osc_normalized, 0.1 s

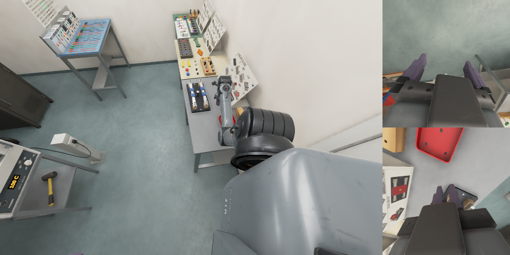R 109 -744 1000, -3 -4 -100, 52 85 -4, 18. L 579 275 1051, 0 0 -100, 0 -100 0, 94. Base. Head -77 60. Camera 175 -65 1754, 11 -49 -87, -98 -22 0

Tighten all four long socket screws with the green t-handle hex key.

[-0.126, 0.081, -0.002, -0.005, 0.013, 0.108, 0.17, 0.000, 0.000, 0.000, 0.000, 0.000, 0.000, -1.00, 0.000, 0.000, 0.000, 0.000, 0.000]
